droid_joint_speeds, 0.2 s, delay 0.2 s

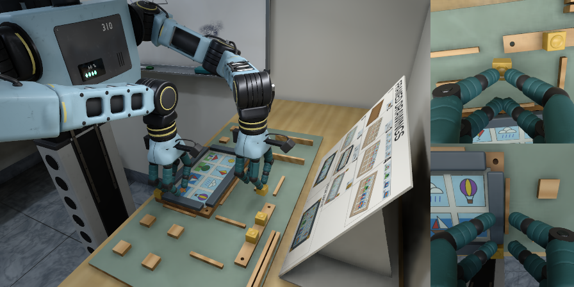R joints 92 38 -109 123 -99 74 -5, 358 -97 82, 0 0 -100, 1 -100 0, 13, tips 19 -14 131, 19 14 131, -19 14 131, -19 -14 131. L joints 65 7 -71 69 61 -94 139, 519 4 73, 1 0 -100, -12 -99 0, 4, tips 19 10 131, 19 -11 131, -19 -5 131, -19 6 130. Torso joints 703. Base. Camera 720 -497 492, -44 74 -50, 88 47 -9

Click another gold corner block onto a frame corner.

[-0.11, -0.35, 0.14, -1.18, 0.28, 0.06, -0.88, 0.89, 0.000, 0.000, 0.000, 0.000, 0.000, 0.000, 0.000, 0.000, 0.000, 0.000, 0.000, 0.000, -0.14, 0.87, -0.05, 1.23, 0.16, -0.01, -0.97, 1.00, 0.000, 0.000, 0.000, 0.000, 0.000, 0.000, 0.000, 0.000, 0.000, 0.000, 0.000, 0.000, 0.000, 0.000, 0.000, 0.00]
